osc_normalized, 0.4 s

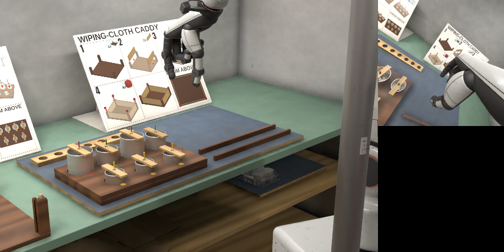R 564 262 994, 0 0 -100, 93 36 0, 49, tips 21 18 176, 21 115 178, 9 62 105, -14 57 94, -31 55 85. Base. Camera -908 773 1413, 89 -32 -34, -34 -94 -1

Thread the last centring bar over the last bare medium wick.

done
